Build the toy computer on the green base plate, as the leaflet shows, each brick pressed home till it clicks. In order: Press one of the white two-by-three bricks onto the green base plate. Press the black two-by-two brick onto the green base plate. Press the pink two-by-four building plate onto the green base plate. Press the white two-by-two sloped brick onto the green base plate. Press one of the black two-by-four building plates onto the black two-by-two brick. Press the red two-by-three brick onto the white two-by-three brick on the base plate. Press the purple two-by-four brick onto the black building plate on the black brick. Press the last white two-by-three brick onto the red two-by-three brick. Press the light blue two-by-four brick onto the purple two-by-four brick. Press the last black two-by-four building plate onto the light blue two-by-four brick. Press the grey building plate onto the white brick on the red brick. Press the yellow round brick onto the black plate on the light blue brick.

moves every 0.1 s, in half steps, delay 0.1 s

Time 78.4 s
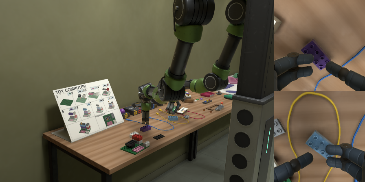C515 R565656703500600500435500424020t500481629i512518631m488518631e608582625 L516656656500600500504500600019t500519630i512482630m488482630e540578559

L500532496
L501528498
L501518498
Lt500496500i500504500m500504500
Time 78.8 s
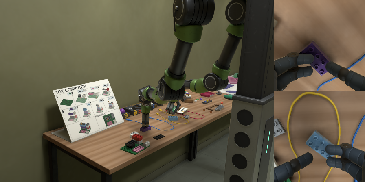C515 R565656703500600500435500424020t500481629i512518631m488518631e608582625 L516661656500600500504500600019t500519630i512482630m488482630e540577560

L501504498t500495500i500505500
Lt500495500m500504501
Lt500495500i500500501m500505500
Lt500498498i500501499m500501499
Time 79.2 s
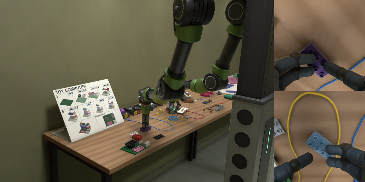C515 R565656703500600500435500424020t500481629i512518631m488518631e608582625 L516661656500600500504500600013t500515630i512485631m488485631e540577560

Lt500497498i500503499m500502498
Lm500503498
Lt500497499
Lt500497499i500504499
hold
L502504496t500496498i500505498m500504498
hold
Lt500494497m500505498
L499494491
L496476483
L485454457500496500500
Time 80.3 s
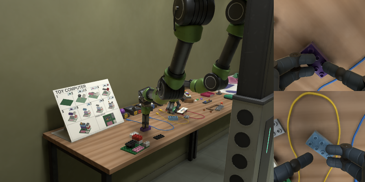C515 R565656703500600500435500424020t500481629i512518631m488518631e608582625 L516661656500600500504500600011t500513629i512485631m488485631e540577559

L473436422502494501500
L462434385502490501500
L454436363500490500500
L448446352500488500500
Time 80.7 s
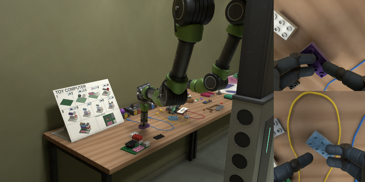C515 R565656703500600500435500424020t500481629i512518631m488518631e608582625 L512652643500600501501499600011t500513629i512485631m488485631e543583543

L446458346500488500500
L445472344500488500500
L445484342499488502500
L449500350497488501500
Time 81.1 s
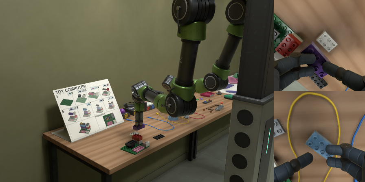C515 R564656703500600500435500424020t500481629i512518631m488518631e608582625 L503645619500600501494499600011t500513629i512485631m488485631e550586524

L453514360497490501500
L463526390497492501500
L475534427
L487532462500496500500
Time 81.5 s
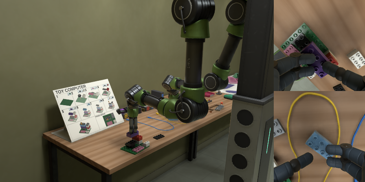C515 R565656703500600500435500424020t500481629i512518631m488518631e608582625 L496647597500600501488499599011t500513629i512485631m488485631e558585516

L495522485
Li500506497m500506497
L501502498499500502500
hold
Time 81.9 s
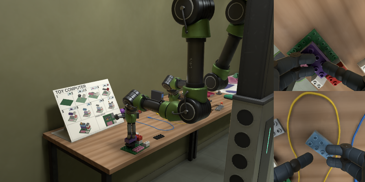C515 R564656703500600500435500424020t500481629i512518631m488518631e608582625 L495651594500600501487499599011t500514629i512486631m488485631e558585516

hold
L503502499502500501500
L504506500504498502500
L505508498
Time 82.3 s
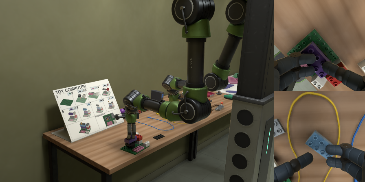C515 R564656703500600500435500424020t500481629i512518631m488518631e608582625 L495651594499600501487499599011t500514629i512486631m488486631e559585515

L503508499
hold
L499504497
L500502496
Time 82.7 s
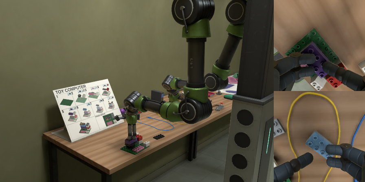C515 R564656703500600500435500424020t500481629i512518631m488518631e608582625 L495652594499600502486498599011t500514629i512486631m488486631e559585515

L502502494
L505502498
L506502500
L504502502
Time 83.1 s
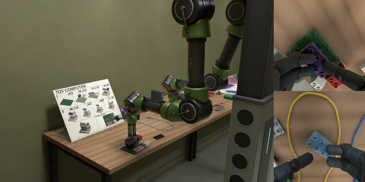C515 R564656703500600500435500424020t500481629i512518631m488518631e608582625 L495653594498600502486498599011t500514629i512486631m488486631e559585515

L499502502
L501508498
L502514494
L503520493
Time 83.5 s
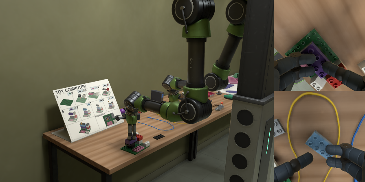C515 R565656703500600500435500424020t500481629i512518631m488518631e608582625 L495653594498600502486498599011t500514629i512486631m488486630e559585515

L504524491
L504526491
L505530489
L505536487
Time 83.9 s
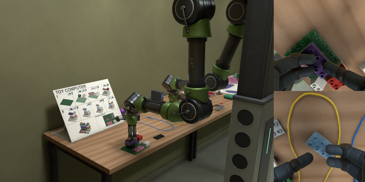C515 R565656703500600500435500424020t500481629i512518631m488518631e608582625 L495654594497600503486497599011t500514628i512486629m488486630e559585515

L505540487
L505540487
L505540487
hold
hold
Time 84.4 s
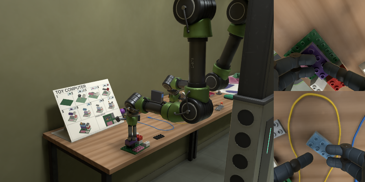C515 R565656703500600500435500424020t500481629i512518631m488518631e608582625 L495654594497600503486497599011t500515627i512486628m488486629e559585515

L504528491t500497499i500502500m500502499
L503516493t500500501i500500501m500501500
L502506496t500501500i500498500m500499500
L501496498
L501492498
L500488500
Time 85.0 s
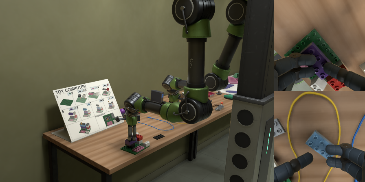C515 R564656703500600500435500424020t500481629i512518631m488518631e608582625 L495654594498600502486498599012t500515626i512486627m488486629e559585515

L502478505500508500500t500501501i500500501m500498501
L504470512500518500500t500502502i500499502m500497501
L506472528500540500500t500503502i500498502
L507478542500558500500i500498502m500498501
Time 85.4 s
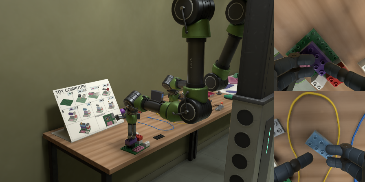C515 R564656703500600500435500424020t500481629i512518631m488518631e608582625 L496651595499600502492498600015t500517628i512484629m488484629e558585516

L508488555498574499500t500502501
L508496559498580499500t500501501i500499501m500499501
L508500559498582499500
L510504560501582498500
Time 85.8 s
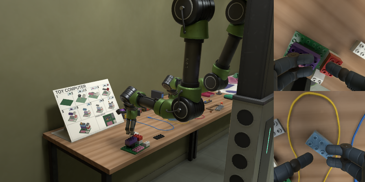C515 R564656703500600500435500424020t500481629i512518631m488518631e608582625 L496649604499600501532500595019t500519629i512483630m488483630e549586525

L510508560501584498500
L510512560501584498500
L510514560500584500500
L510518560500582500500
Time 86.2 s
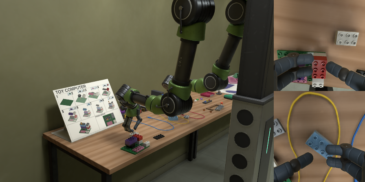C515 R564656703500600500435500424020t500481629i512518631m488518631e608582625 L498650614500600501572500569019t500519629i512483630m488482630e539584537

L510520560498582499500
L510522556498578499500
L509520547500566500500
L505516535500550500500
